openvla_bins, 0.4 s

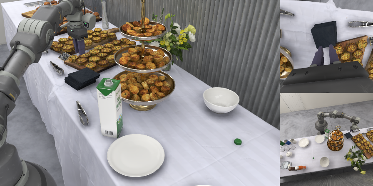R -288 -203 1264, 0 83 56, -72 -38 57, 22. Camera 703, 0 -83 -55

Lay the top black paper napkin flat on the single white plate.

127 135 132 128 128 128 59
